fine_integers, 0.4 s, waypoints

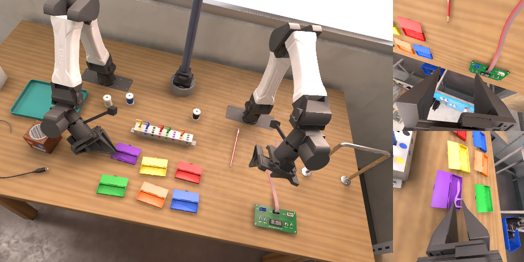R 365 -148 31, 33 68 -65, 77 20 60, 16. L 342 329 126, 41 -24 -88, 6 97 -24, 75. Camera 729 105 843, -54 0 -84, -21 97 14
36524,-14840,3127,-14596,-23719,-12715,1581,34188,32852,12575,87,26953,-3423,7500

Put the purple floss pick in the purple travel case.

35983,-15197,4536,-15223,-23305,-12184,1081,34188,32850,12573,88,26953,-3423,7500
